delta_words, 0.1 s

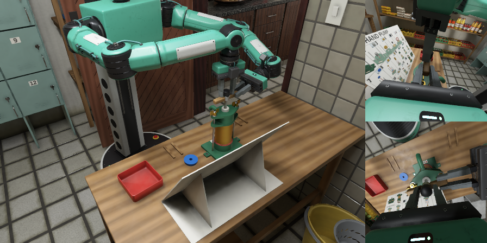R 151 485 851, 0 100 0, 92 0 40, 38. L 191 506 878, -80 26 -54, -56 0 83, 17. Base. Camera 768, -2 59 81, 100 3 0

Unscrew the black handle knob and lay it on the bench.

R right 1 cw 28 L right 0 tipaway 0 close 8 B500500500
